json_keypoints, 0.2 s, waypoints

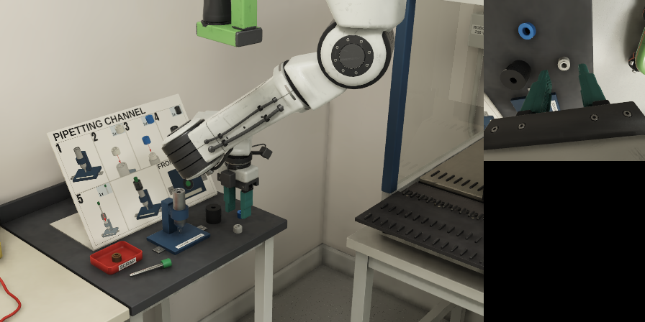R 781 -132 63, 0 0 -100, -99 -14 0, 42. Base. Camera -357 832 840, 70 -60 -40, -65 -76 0
{"arm": {"points": [781.4, -131.7, 182.6, 812.0, -127.9, 62.6, 750.6, -136.3, 62.7]}, "base": [0.0, 0.0, 0.000]}

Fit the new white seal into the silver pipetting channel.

{"arm": {"points": [782.1, -130.9, 171.7, 812.8, -127.1, 51.7, 751.4, -135.5, 51.7]}}
